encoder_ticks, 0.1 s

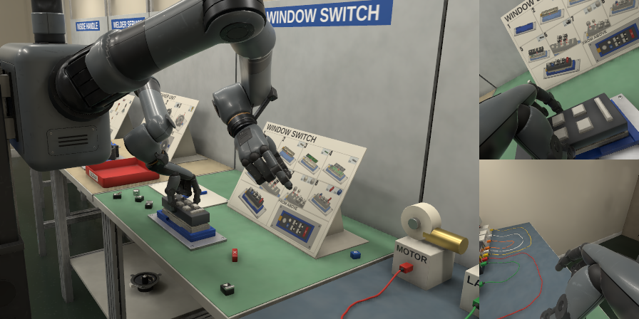R joints 115 84 -125 126 -105 106 24, 397 -377 245, 44 -46 -77, -71 -70 1, 45, tips 17 4 124, 27 88 125, 6 44 75, -13 40 66. L joints 80 42 -98 128 -146 82 -53, 370 12 71, 3 -13 -99, -99 -16 0, 32, tips 17 -12 123, 26 -77 125, 6 -45 63, -14 -43 56. Torso joints 734. Base. Camera -178 -1046 521, 55 79 -26, 82 -57 2
3354,3004,622,3481,853,3255,2322,45,17,4,124,27,88,125,6,44,75,-13,40,66,2959,2529,934,3510,386,2985,1439,32,17,-12,123,26,-77,125,6,-45,63,-14,-43,56,734,0,0,2048

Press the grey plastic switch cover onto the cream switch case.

3354,3004,622,3481,853,3255,2322,45,17,5,124,27,88,125,6,44,75,-13,40,67,2958,2528,933,3509,384,2986,1440,17,23,-50,113,23,-41,113,6,-45,63,-13,-43,56,734,0,0,2048
